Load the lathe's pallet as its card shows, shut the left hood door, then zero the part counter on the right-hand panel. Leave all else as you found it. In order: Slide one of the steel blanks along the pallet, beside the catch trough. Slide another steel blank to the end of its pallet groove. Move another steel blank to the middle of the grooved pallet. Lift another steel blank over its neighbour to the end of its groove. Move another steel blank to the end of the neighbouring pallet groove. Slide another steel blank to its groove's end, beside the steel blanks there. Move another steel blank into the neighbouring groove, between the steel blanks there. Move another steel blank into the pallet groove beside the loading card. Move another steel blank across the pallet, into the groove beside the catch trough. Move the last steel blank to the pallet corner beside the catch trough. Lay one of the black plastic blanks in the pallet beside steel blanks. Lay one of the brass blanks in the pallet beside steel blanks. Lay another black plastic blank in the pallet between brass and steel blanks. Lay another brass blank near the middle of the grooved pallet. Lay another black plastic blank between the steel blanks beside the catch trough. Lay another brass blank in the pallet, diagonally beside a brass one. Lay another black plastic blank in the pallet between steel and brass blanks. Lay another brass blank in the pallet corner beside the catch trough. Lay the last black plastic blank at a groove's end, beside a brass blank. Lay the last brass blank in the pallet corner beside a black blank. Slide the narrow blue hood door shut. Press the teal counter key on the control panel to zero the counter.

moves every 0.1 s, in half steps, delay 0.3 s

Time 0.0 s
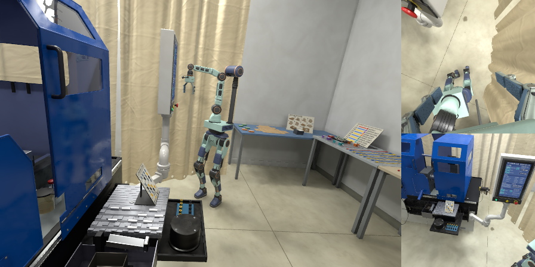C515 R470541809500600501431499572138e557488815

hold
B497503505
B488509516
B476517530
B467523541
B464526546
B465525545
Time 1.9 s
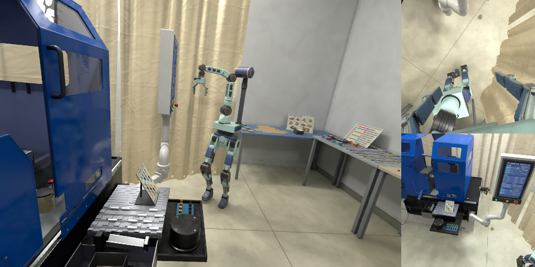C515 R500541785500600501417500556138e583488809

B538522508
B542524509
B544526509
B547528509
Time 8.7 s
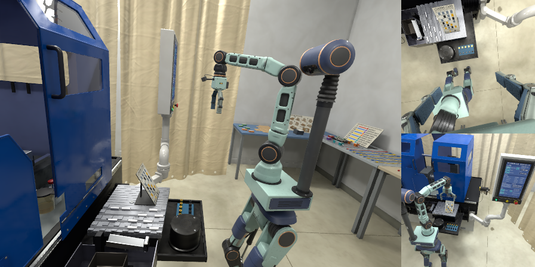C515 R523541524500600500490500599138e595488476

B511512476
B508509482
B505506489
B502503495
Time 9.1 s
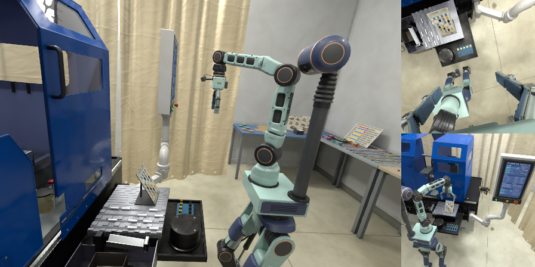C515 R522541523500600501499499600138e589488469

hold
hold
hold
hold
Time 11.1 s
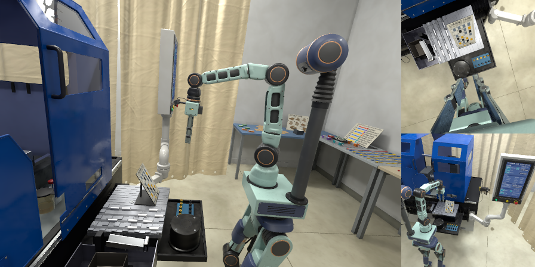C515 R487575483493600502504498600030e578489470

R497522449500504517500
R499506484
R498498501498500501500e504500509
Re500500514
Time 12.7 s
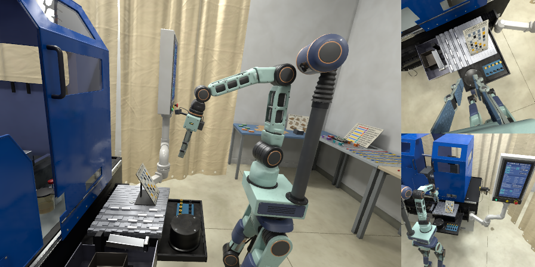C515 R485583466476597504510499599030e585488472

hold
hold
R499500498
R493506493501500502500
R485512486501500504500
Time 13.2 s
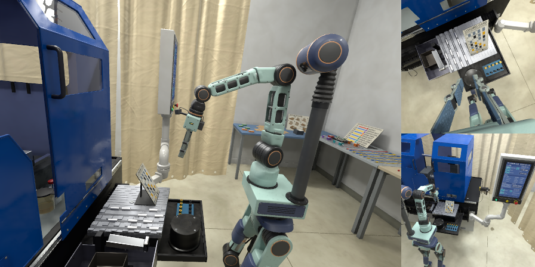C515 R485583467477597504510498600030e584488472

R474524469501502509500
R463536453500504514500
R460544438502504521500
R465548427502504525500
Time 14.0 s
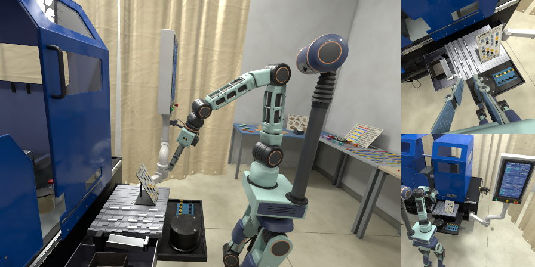C515 R473596447458590508515498599030e575489466

R501524448500502517500
R500514468501500512500
R500506486499500506500
R501502497
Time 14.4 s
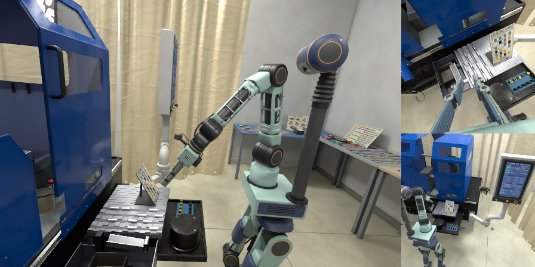C515 R472604432443581511518499598030e570490460

hold
hold
R498508501499498498500
R494520502499496496500
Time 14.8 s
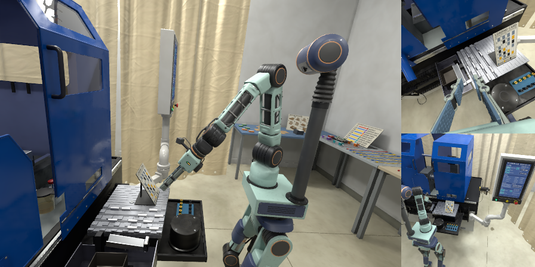C515 R472605430441580511518500598030e569491459

R488540503500492490500
R483558504500490486500
R478574507498486482500
R477584508497484478500
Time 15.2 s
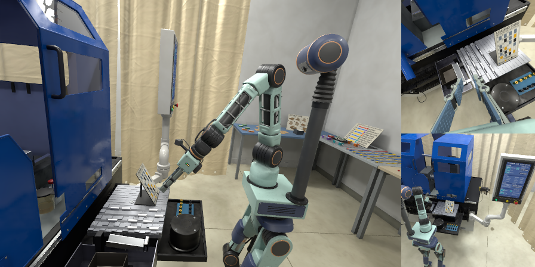C515 R471610431444582509514499599030e565491457

R477590508497484478500
R475590510497484481500
R476586511497486485500
R477586513498490489500
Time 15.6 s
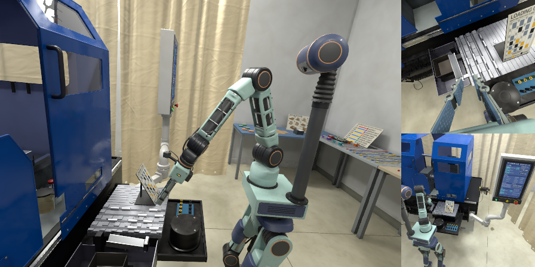C515 R466628433457590502504499600030e548498455

R479576512498494494500
R483562514
R489542512
R494526506
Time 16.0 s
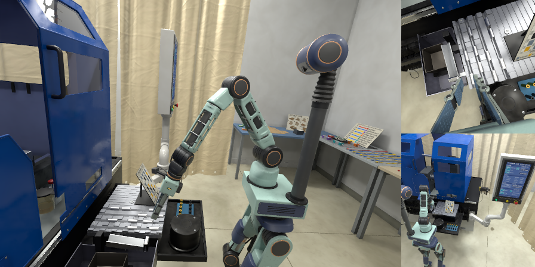C515 R461647435466594498496500600030e531508456

R497510502
hold
hold
hold
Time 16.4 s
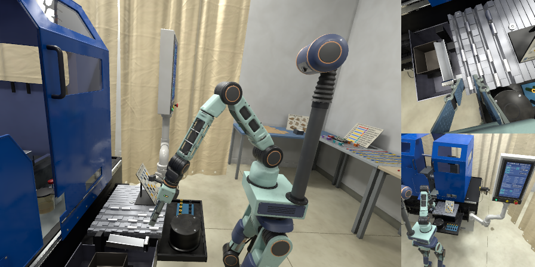C515 R459653437466594498495500600030e526512453

R502508499
R502518499
R500526500502500499500
R500528500
R501526502
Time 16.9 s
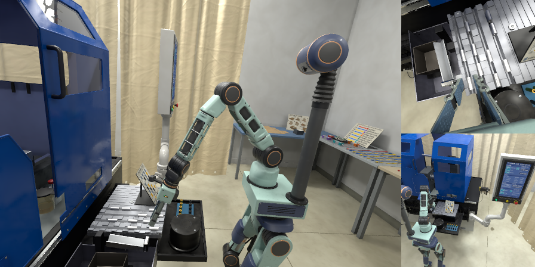C515 R460655437466594498495501600030e526513451

R501520502501500502495
R501514502
R502510499500500500500
hold
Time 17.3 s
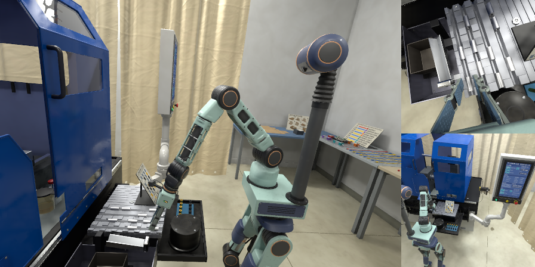C515 R460660437466594499495500600030e523517446

hold
R499500498500500500475
hold
R500500500
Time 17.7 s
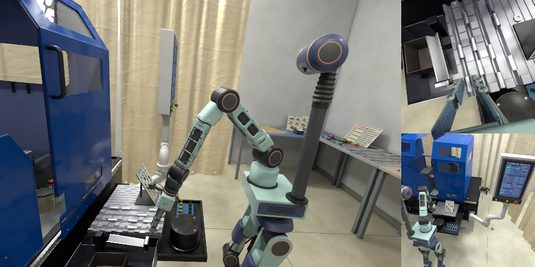C515 R460662437466594499495500600025e523518445

hold
hold
hold
R500498500
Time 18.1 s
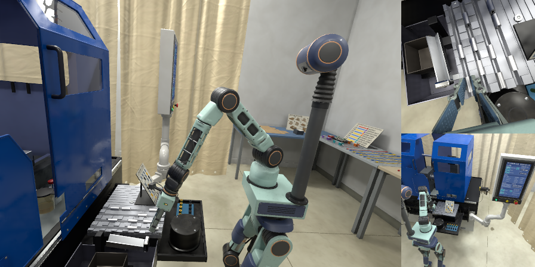C515 R460662437466594499495500600017e523518445

R498490501
R490484500
R456488499
R425494495e458526562
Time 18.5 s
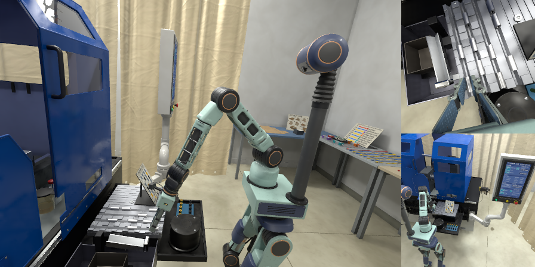C515 R460661437466594499495500600017e523517446

R442504496
R478510500
R497506499
hold
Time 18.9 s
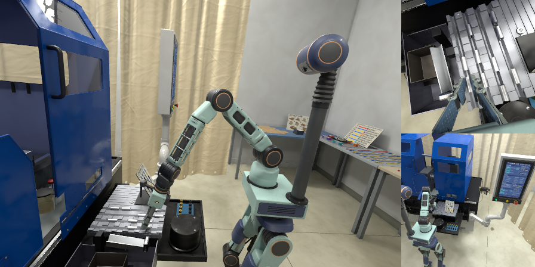C515 R448660436467594499496499600017e517521456

hold
hold
R500504500
R500508500500500500513
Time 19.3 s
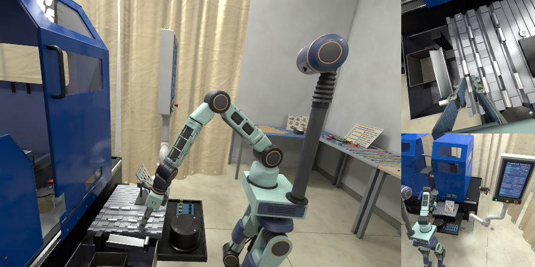C515 R448661436466594499495500600017e517522455

hold
hold
hold
R500498500
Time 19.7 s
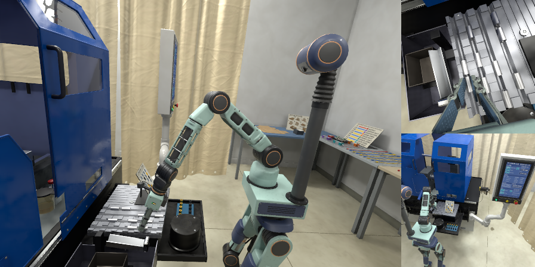C515 R448662436466594499495500600025e516522455

R499484503
R502470511
R505478540
R507496568
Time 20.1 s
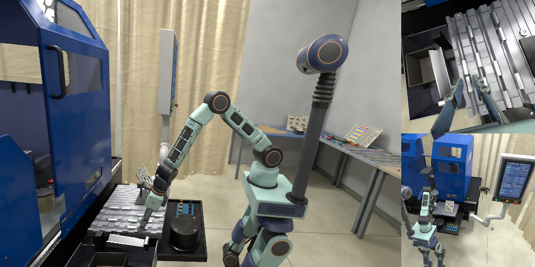C515 R448661437466594499495499600030e517521455

R504512553
R502522521
R501518502
R499506498500500500500
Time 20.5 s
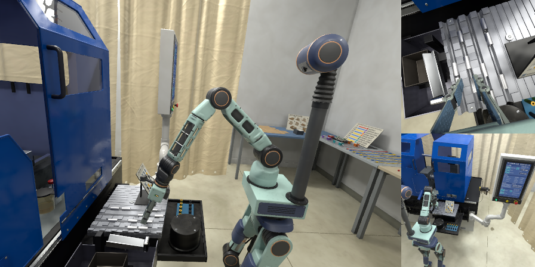C515 R449659447466594499495500600030e518519462

R500500500
hold
R500502500500500500495
R500504500
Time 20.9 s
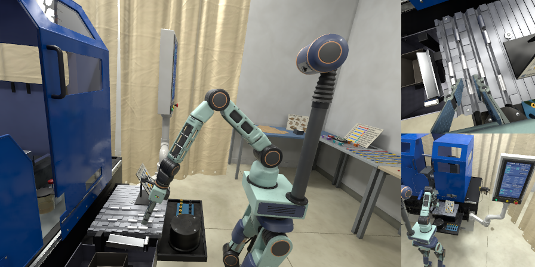C515 R449661447466594499495500600030e517520461

R500506500
R500504500
hold
hold
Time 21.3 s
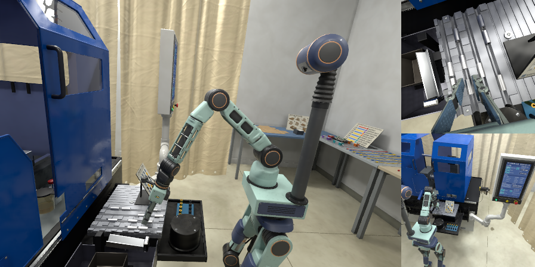C515 R449662447466594499495500600025e516521461

R500500500500500500475
hold
hold
hold
hold
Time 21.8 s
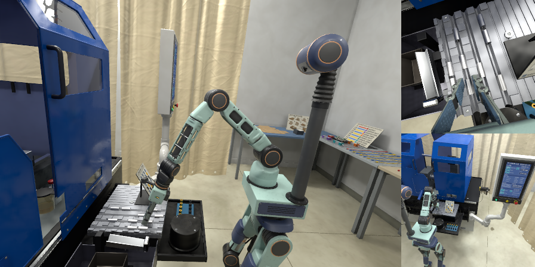C515 R449662447466594498495500600018e516521461

hold
R501496502
R504488502
R520484501
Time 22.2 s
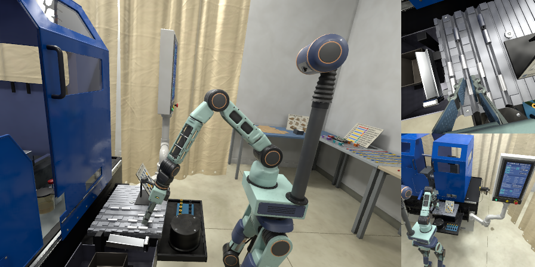C515 R449662447466594498495500600017e516521461

R547492502
R552500501
R530506501
R510508500
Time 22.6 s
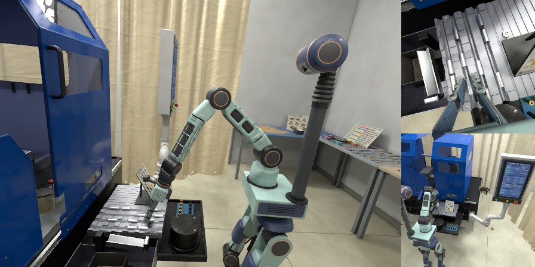C515 R454660448466594498495500600017e520517459

hold
hold
hold
R497504499
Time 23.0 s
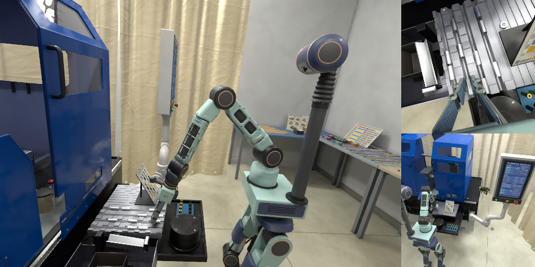C515 R458661448466594498495500600017e521517454

R499508498500500500513
hold
hold
hold
R499500503
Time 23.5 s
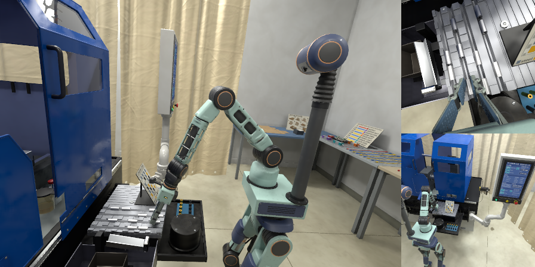C515 R458662447466594498495500600019e521517454

R499486503
R501474509
R510478539
R516496566
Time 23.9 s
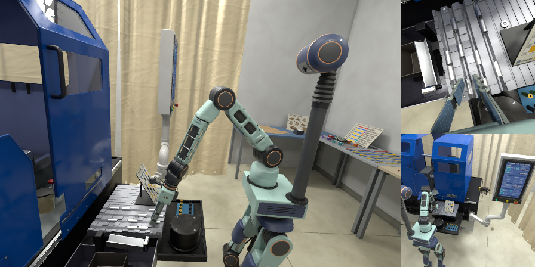C515 R458661448466594499495500600030e521516455

R511514553
R503524522
R501518502
R500506500
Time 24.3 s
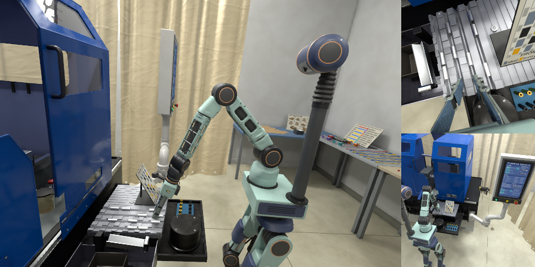C515 R460658457466594499496500600030e523514462

hold
hold
R502504499500498500495
R502506499500498500470
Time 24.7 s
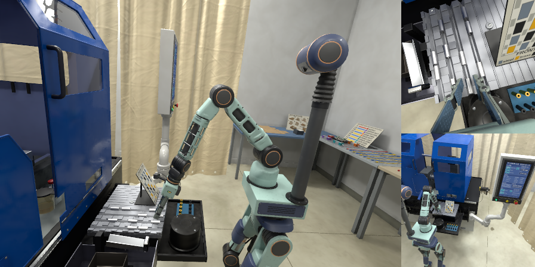C515 R461661458466594498495500600030e521516460

R502506499500500500500
hold
hold
R500500500
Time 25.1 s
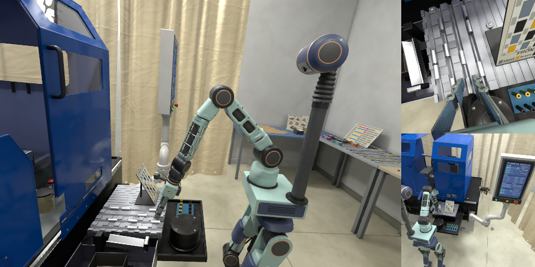C515 R461662458466594498494500600018e521516459

R500490500
R500480500
R498472501
R490472500
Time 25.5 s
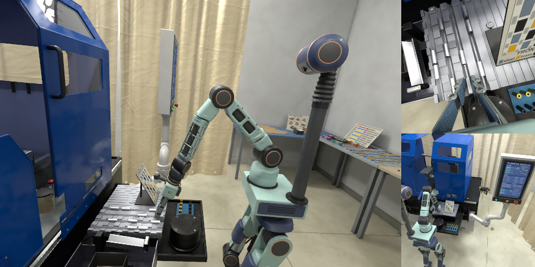C515 R461662458466594498495500600017e521516460

R462480497
R429486495
R415492495e466536571
R416496497e466542557
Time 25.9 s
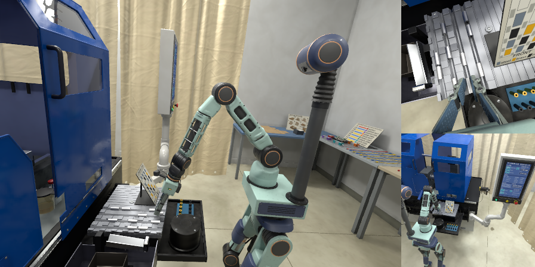C515 R459657458466594498495500600017e523513467

R415498495e464546536
R415504492e464548525
R415508495e462554516
R423512497e465554509
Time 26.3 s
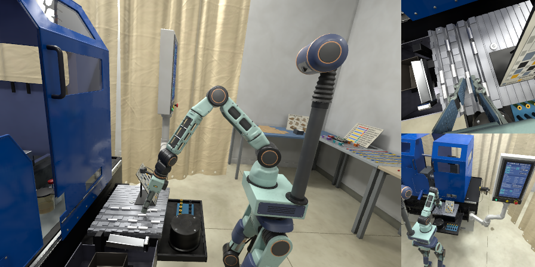C515 R441655457467594499495500600017e515523480

R449524496e473544499
R479532497e483528492
R497522499499500503500e494510492
Re499502496
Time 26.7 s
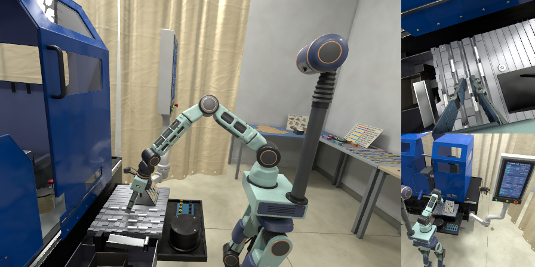C515 R423658456467594498495500600017e507535483

hold
hold
R500504500
R501508502500500500513
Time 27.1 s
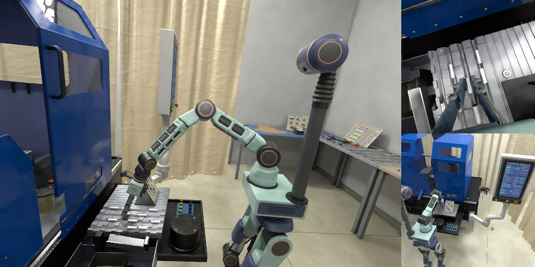C515 R422661456466594498495500600017e506536482

hold
hold
hold
R500498500
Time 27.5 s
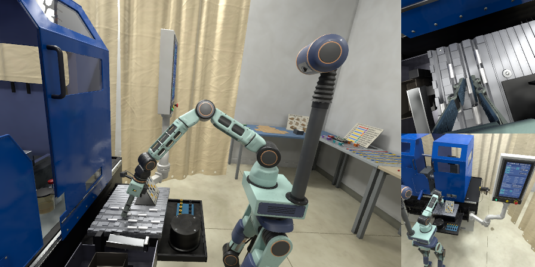C515 R422662457466594498495500600024e506536482

R500484500
R507470496
R527472482
R544484465
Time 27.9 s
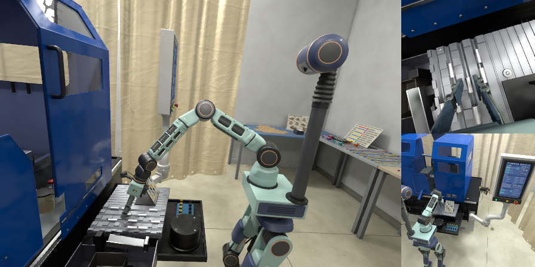C515 R422662456466594498495500600030e507535482

R551498458
R551510461
R534522475
R512526489
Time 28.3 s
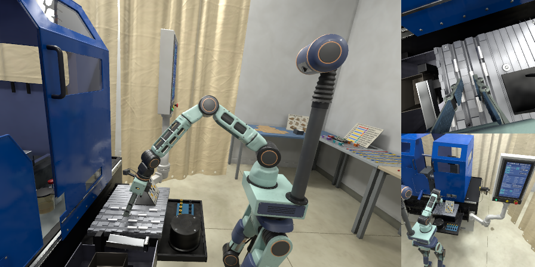C515 R429657451465594498495500600030e511528476

R503520498
hold
hold
hold
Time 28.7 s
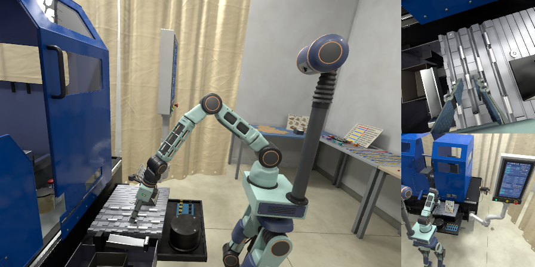C515 R435661447466594498495500600030e510528470

R498502501499500498495
R496504501499500498470
hold
hold
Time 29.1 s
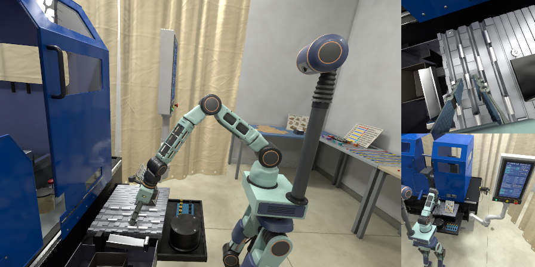C515 R435662447466594498495500600030e510528471

hold
hold
hold
hold
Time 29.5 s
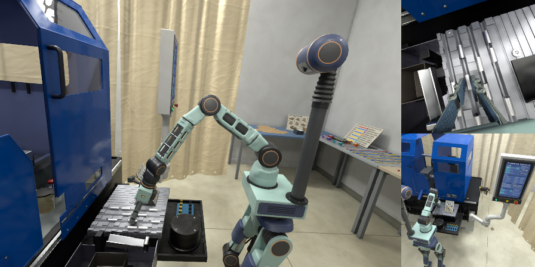C515 R434662447466594498495501600017e510529472

R501490502
R500480500
R497472499
R488472501
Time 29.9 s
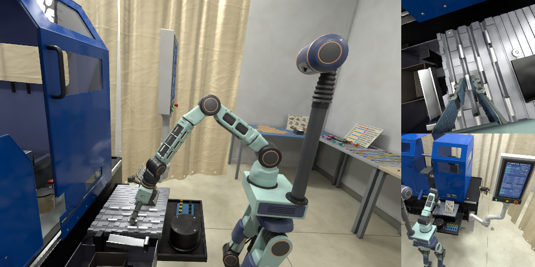C515 R435662447466594498495501600017e510528472

R454478497
R419486494
R400494495
R397500495
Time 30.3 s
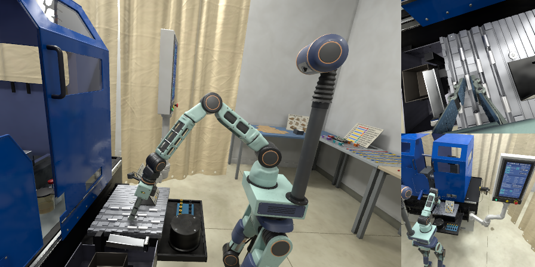C515 R432656447466594498495500600017e510528475

R399506493
R405516495
R440528497
R477532498e488538496
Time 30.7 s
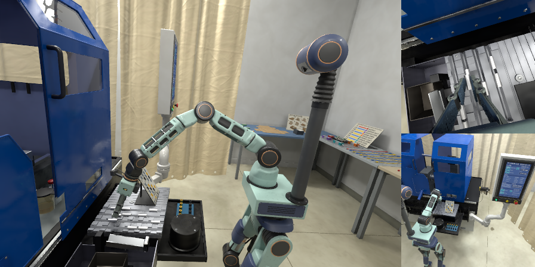C515 R411655446468595498495501600017e501545476

R494518499
R500506500
hold
hold
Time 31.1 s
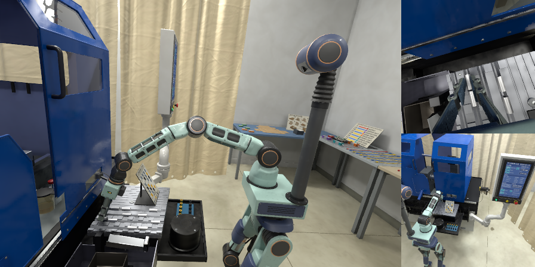C515 R400661445467594498495500600017e498556474

R501504502
R503508501501502502513
R503506501
hold
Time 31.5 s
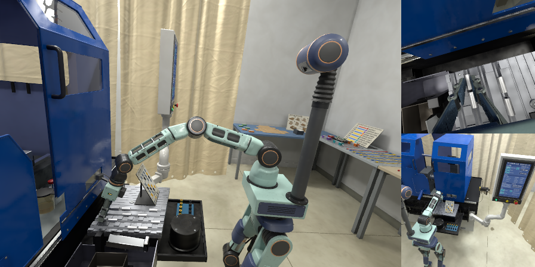C515 R400661445466594498495500600017e498556474

hold
hold
R503490501
R510482500
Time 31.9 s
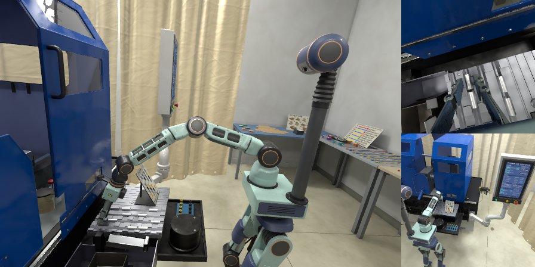C515 R401662445466594499496500600030e498555473

R537486501
R560498503
R548506504
R520512501
